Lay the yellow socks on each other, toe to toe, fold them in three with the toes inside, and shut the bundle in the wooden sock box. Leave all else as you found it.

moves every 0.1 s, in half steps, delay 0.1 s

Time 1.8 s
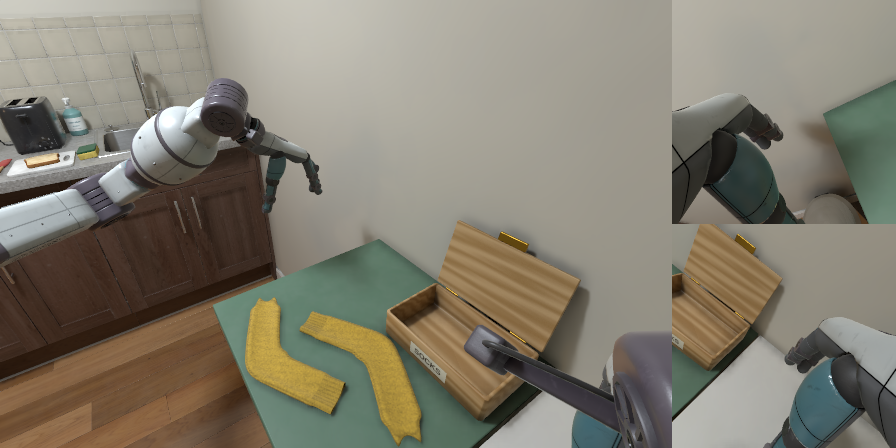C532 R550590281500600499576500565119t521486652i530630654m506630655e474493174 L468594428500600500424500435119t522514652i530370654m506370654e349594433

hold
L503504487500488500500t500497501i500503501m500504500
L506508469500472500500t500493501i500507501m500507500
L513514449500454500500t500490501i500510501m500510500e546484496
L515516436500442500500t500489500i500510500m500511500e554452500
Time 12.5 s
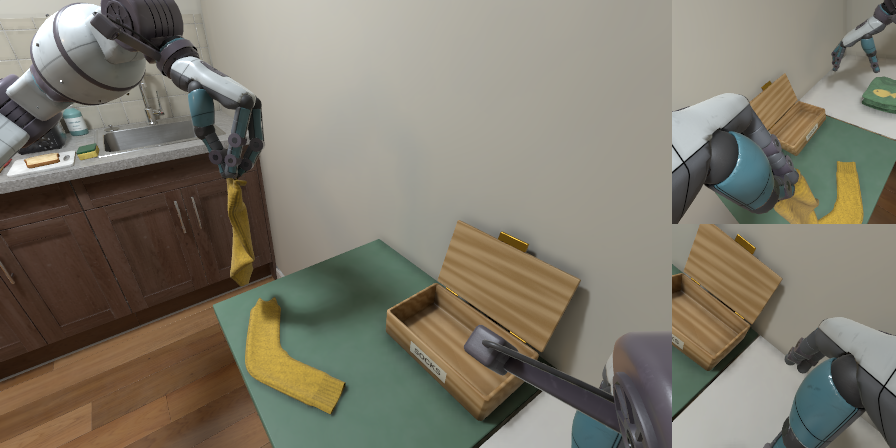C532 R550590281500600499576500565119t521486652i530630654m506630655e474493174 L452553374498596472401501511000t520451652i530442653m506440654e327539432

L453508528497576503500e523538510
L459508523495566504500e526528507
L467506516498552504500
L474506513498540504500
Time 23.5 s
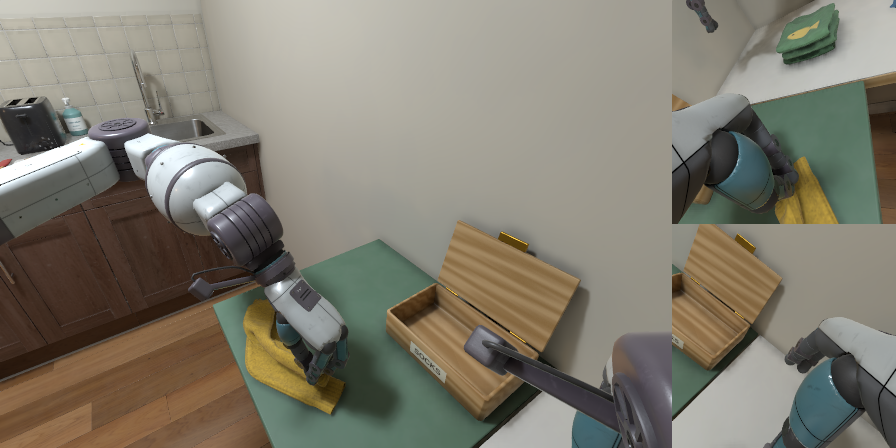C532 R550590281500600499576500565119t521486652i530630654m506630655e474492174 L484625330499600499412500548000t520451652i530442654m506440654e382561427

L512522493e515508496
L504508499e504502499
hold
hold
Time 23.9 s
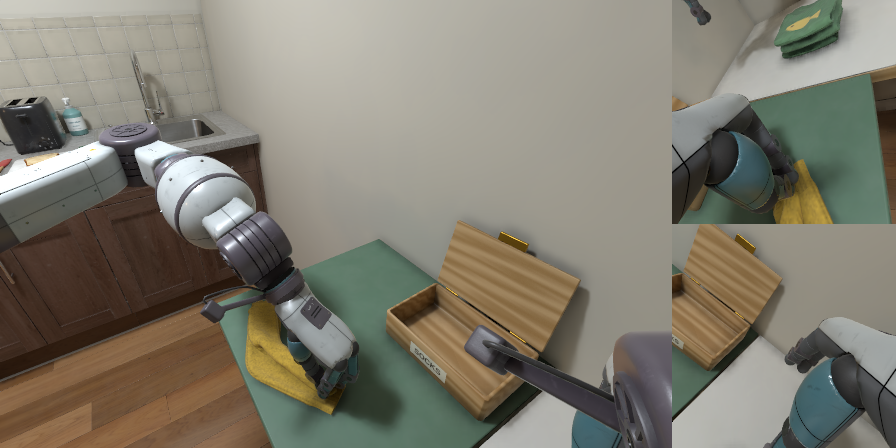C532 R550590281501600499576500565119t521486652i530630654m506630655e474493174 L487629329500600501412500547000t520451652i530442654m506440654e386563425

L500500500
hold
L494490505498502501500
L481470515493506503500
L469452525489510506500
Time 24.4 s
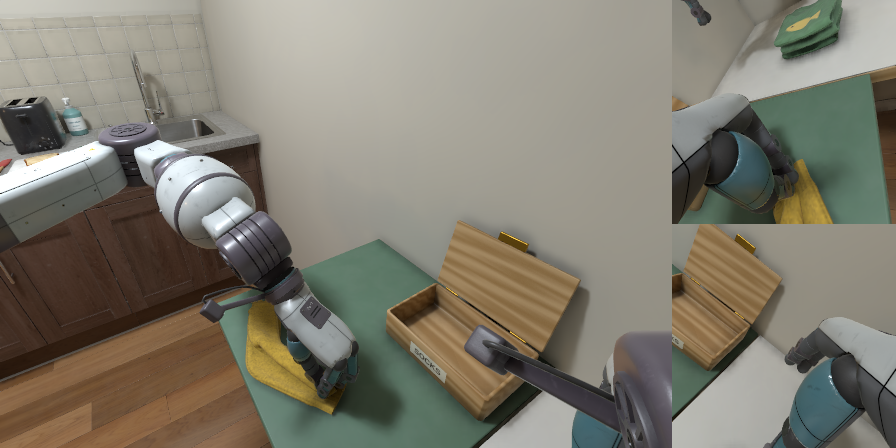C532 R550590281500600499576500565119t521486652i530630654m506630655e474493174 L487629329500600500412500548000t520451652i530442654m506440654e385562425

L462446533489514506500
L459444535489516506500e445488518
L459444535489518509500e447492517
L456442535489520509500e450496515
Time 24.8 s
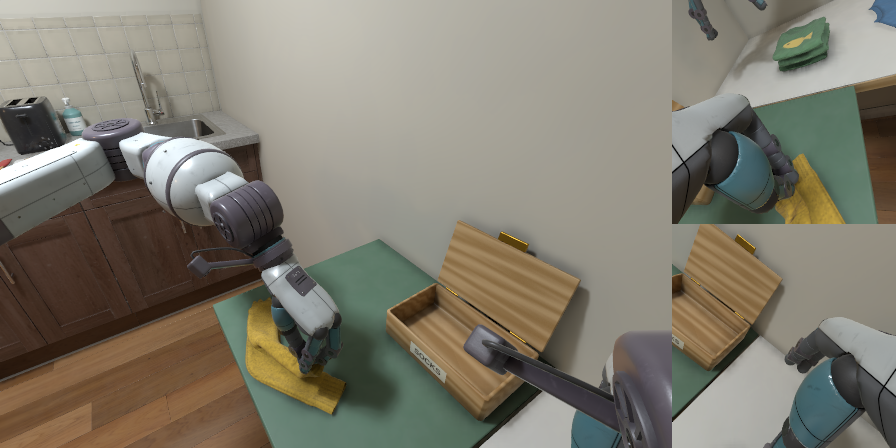C532 R549590281500600499576500565119t521486652i530630654m506630655e474493174 L479619334496600493417500555000t520451652i530442654m506440654e375560429

L455444536489524509500e456504512
L453448538490524510500e460506511
L456446538490524510500e468504508
L459446538492524509500e474502506
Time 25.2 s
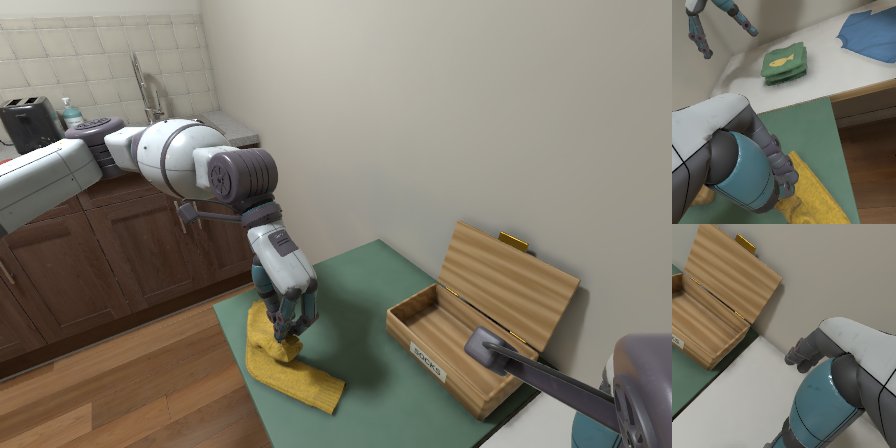C532 R549590281500600499576500565119t521486652i530630654m506630655e474493174 L470608341489599488426500567000t520451652i530442653m506440654e365560432

L462448539493524511500e483500504
L465448539493522511500e488496502
L469450538493522511500
L470454537495522509500
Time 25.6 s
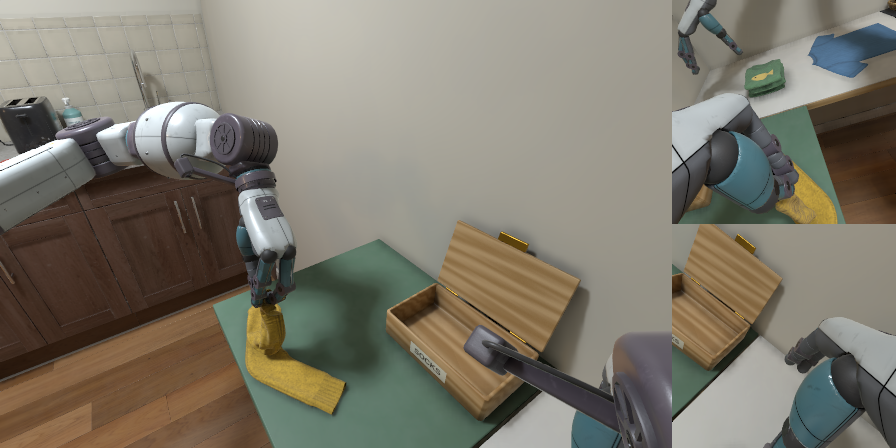C532 R549590281500600499576500565119t521486652i530630654m506630655e474493174 L462597349482597485437500578000t519451652i530442653m506440654e360560433

L474458534495520509500
L480470523496514508500
L492484512498508504500
hold
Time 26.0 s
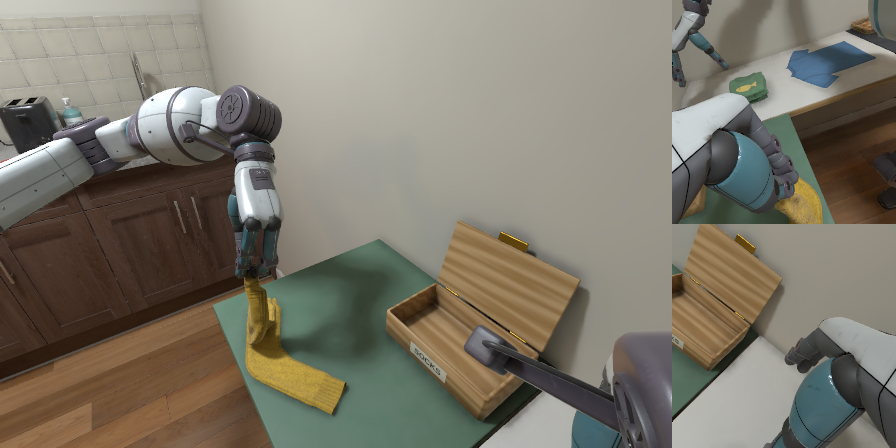C532 R550590281500600499576500565119t521486652i530630654m506630655e474493174 L456588355475595484448501585000t519451652i530442653m506440654e359560433

L500500500
hold
hold
hold
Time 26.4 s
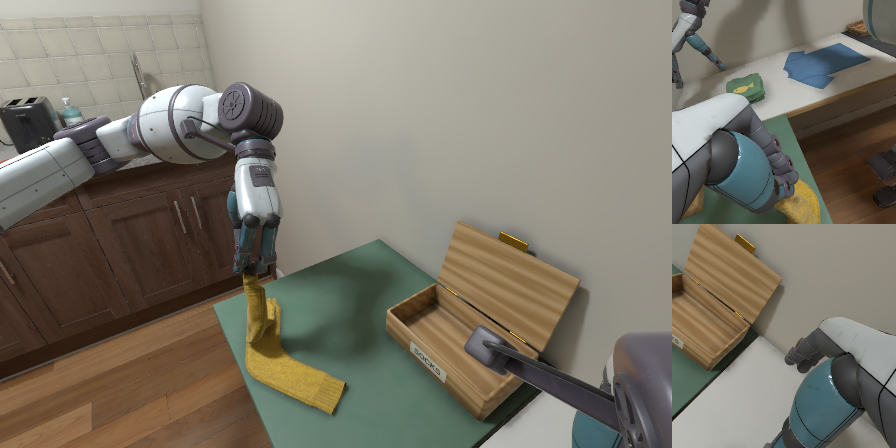C532 R550590281500600499576500565119t521486652i530630654m506630655e474493174 L456588355474595484449500586000t519451652i530442653m506440654e359560433

L483504483500510503500
L469506461499522506500e516500497
L463512448499528506500e526500494
L467514447498526507500e531504493
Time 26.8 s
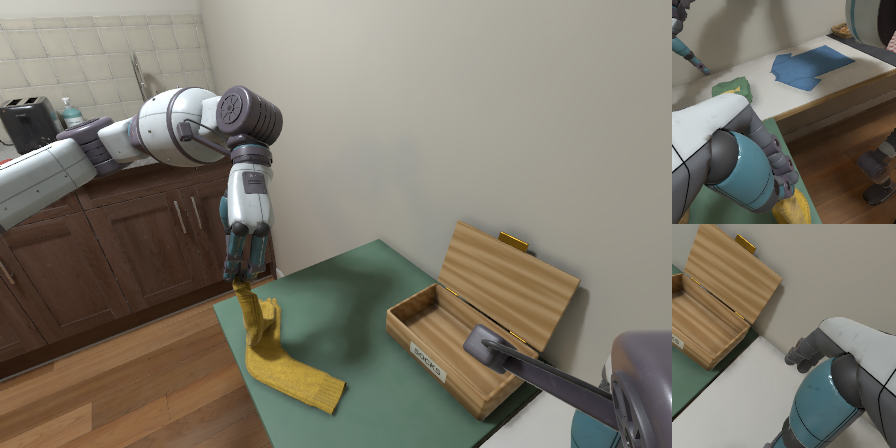C532 R549590281500600499576500565119t521486652i530630654m506630655e474493174 L452588351471595486457500590000t519451652i530442653m506440654e361561433

L484526451496518508500
L503536459498510510500
L518542465498502510500
L527540470495496509500
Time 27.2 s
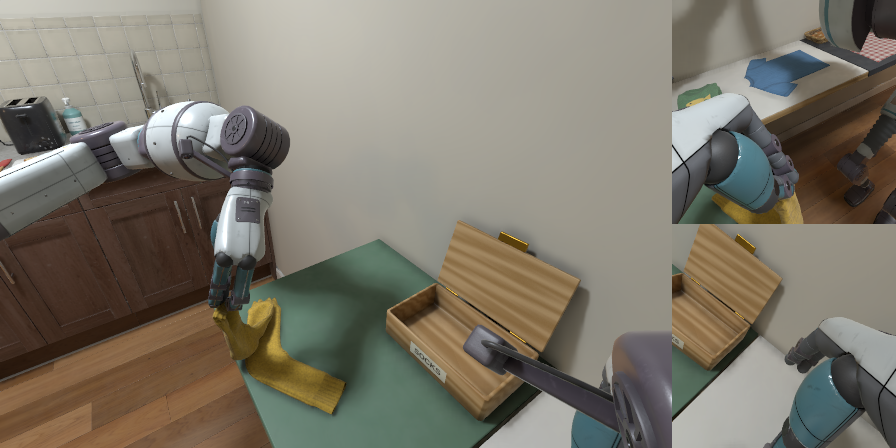C532 R549590281501600499576500565119t521486652i530630654m506630655e474493174 L449594341464593489468499595000t519451652i530442653m506440654e368563431

L540540476495490509500e535520490
L551536484496484511500e538512487
L558534489496480511500e534512488
L561534490495476509500e528516490
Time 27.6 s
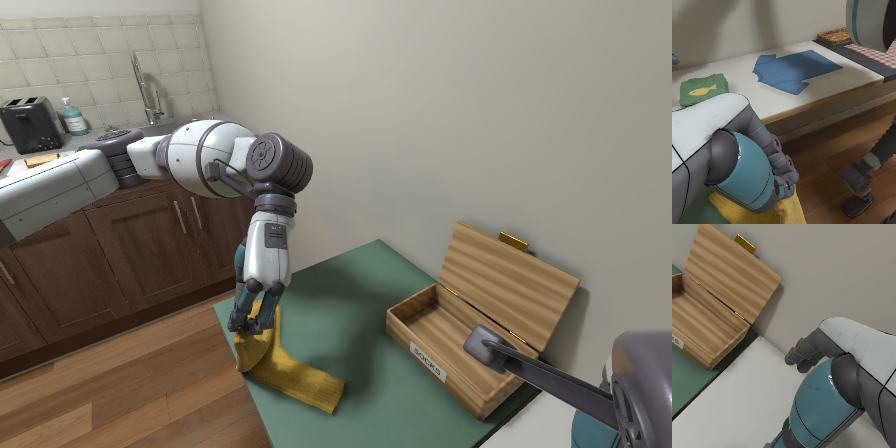C532 R549590281501600499576500565119t521486652i530630654m506630655e474493174 L458601337458589483460499592000t519450652i530442653m506440655e376566429

L558536492497472505500
L556538493498468501500
L555542495500466497500
L552544494503466495500
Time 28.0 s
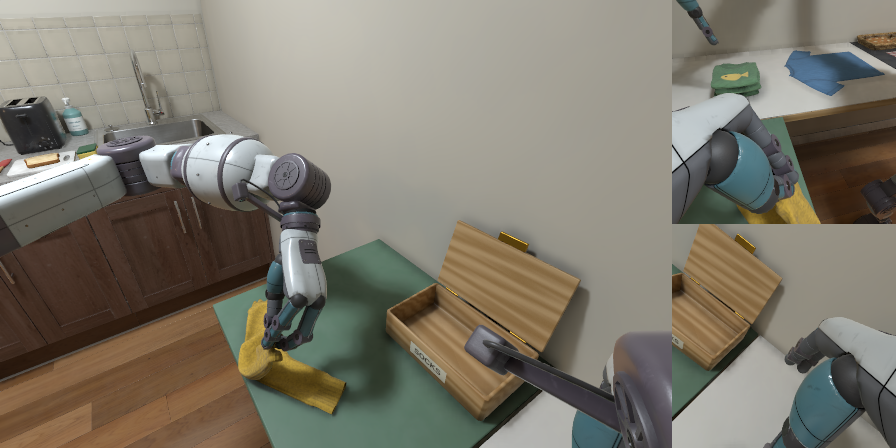C532 R550590281500600499576500565119t521486652i530630654m506630655e474493174 L470609334459587473443499582000t519450652i530442653m506440654e381570427

L548544492510466490500e494492502
L544544490516466485500e494476502
L541542487521464478500e490458503
L536542484527464476500
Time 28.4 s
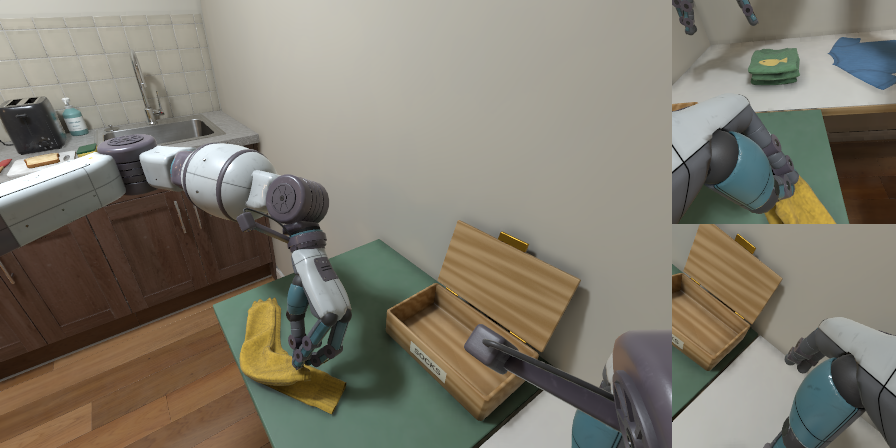C532 R550590281500600499576500565119t521486652i530630654m506630655e474493174 L480618333471591471426497567000t519450652i530442653m506440654e381569427

L526540481534470472500
L518538481539476471500
L512530483536484474500
L507522487529488479500
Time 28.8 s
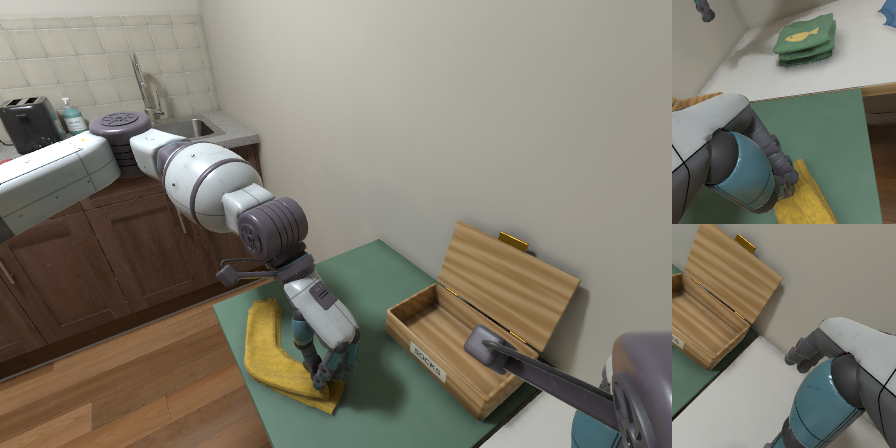C532 R550590281500600499576500565119t521486652i530630654m506630655e474492174 L486627330492599490414498550000t520450652i530442653m506440654e383557426

L503512495517494486500e512474490
Re499502498 L500504497e505488496
hold
hold
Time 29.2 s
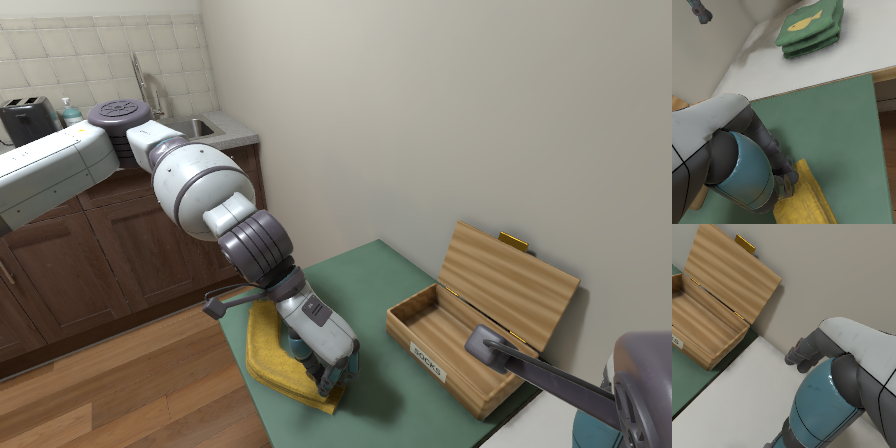C532 R549590281500600499576500565119t521486652i530630654m506630655e474492174 L487630329500600500412500547000t520450652i530442653m506440654e386551424

hold
L500500500
hold
Lt506466484i498521489
Lt505479491i499506497m501501497
Lt503504499i501486501m500483500
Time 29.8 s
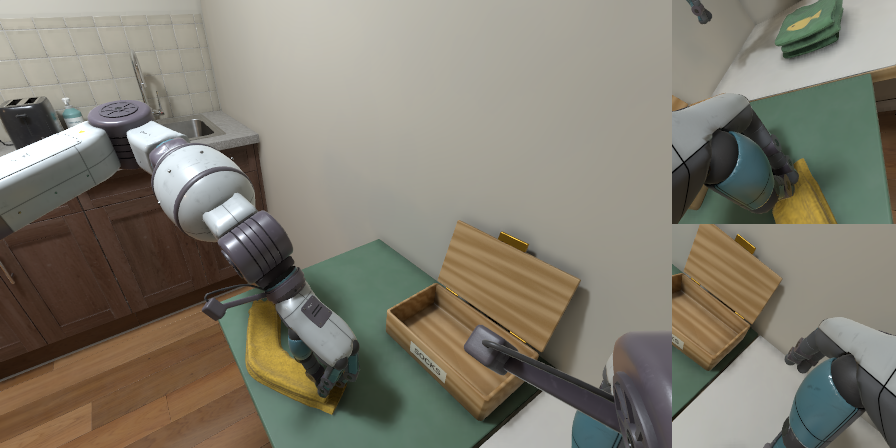C532 R550590281500600499576500565119t521486652i530630654m506630655e474493174 L487630329500600500412500547000t520450652i530442654m506440654e386551424

Lt501524502i501474502m500475502
Lt501531503i501472501m500472501
Lt500522501i499479500m500482500
Lt500508499m500492499
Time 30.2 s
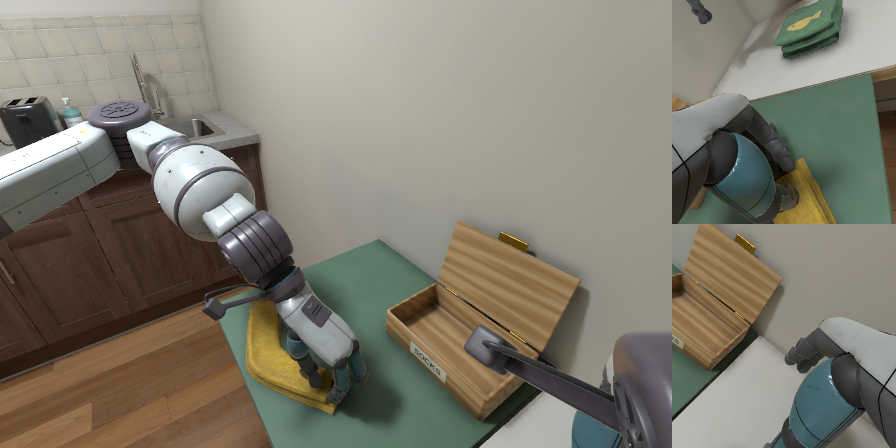C532 R550590281500600499576500565119t521486652i530630654m506630655e474493174 L487630329500600500412500547030t521468654i531418656m506416655e386551424

hold
hold
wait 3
L502498499
L512488493
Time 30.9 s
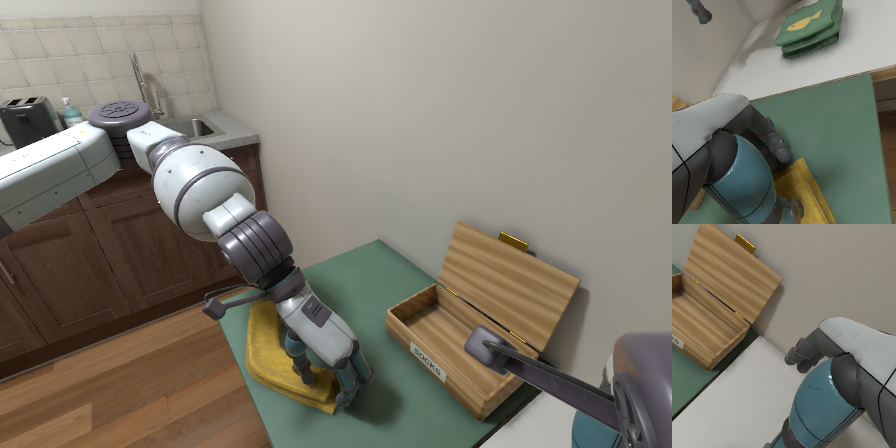C532 R550590281500600499576500565119t521486652i530630654m506630655e474493174 L487630329500600500412500547047t521476653i530409655m506408654e386551424

L521476491500498500500
L516464500500488500500
L500458516500476500500
L476452540500458500500e459460510
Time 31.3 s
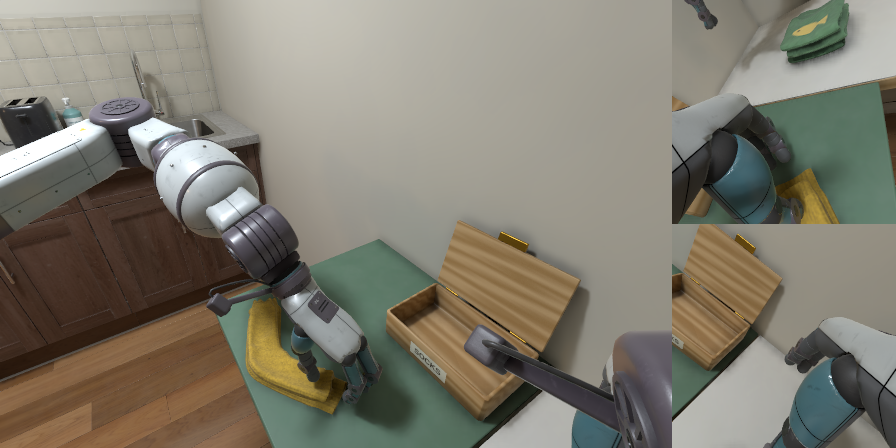C532 R550590281500600499576500565119t521486652i530630654m506630655e474493174 L490625328499600500410500545047t521476653i530409655m506408654e388549422

Re500500500 L458450559502442499500
L451462567502430499500
L453474563500428500500
L455498559500426503500
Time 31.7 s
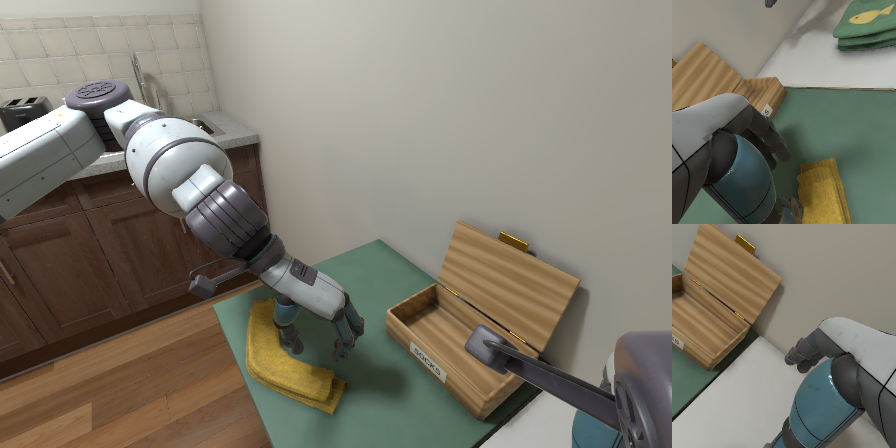C532 R550589281501600500576500565119t521486652i530630654m506630655e474493174 L483616339501600500400501509047t521476653i530409655m506408654e378541425

L460502558501426502500
L460504558501426502500e496484495
L458502557501426502500e502480493
L457502555503426503500e509482492
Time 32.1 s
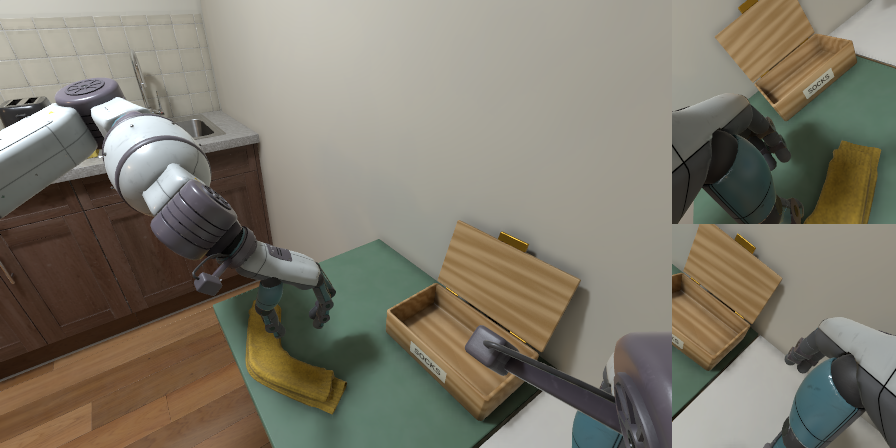C532 R550590281500600499576500565119t521486652i530630654m506630655e474493174 L475616351501600499409500458047t521476653i530409655m506408654e373540426

L458504557503426503500e514488492
L460506558503426503500e513494494
L458506557503426503500e513496494
L458508557503426503500e513498494
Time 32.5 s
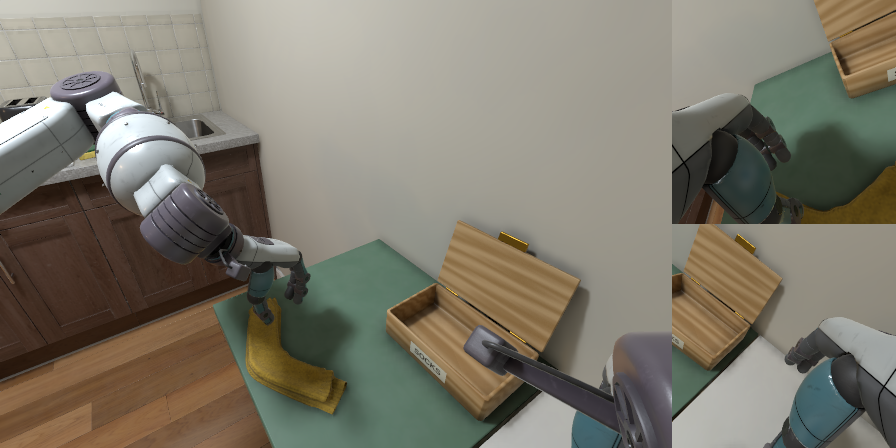C532 R549590281500600499576500565119t521486652i530630654m506630655e474493174 L466616362501600499442500419047t521476653i530409655m506408654e374538426

L458514557501428504500e509502498
L462524551501434504500e509484492
L467536545501444504500e511484491
L474544534503456503500e513500494
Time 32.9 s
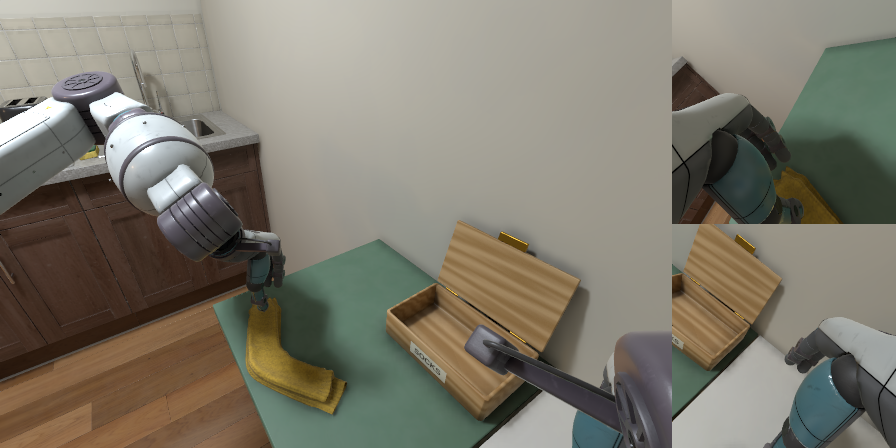C532 R550590281501600499576500565119t521486652i530630654m506630655e474492174 L458618373501600499487499401047t521476653i530409655m506408654e374537425

L482542525501468502500
L488530514501482502500
hold
hold
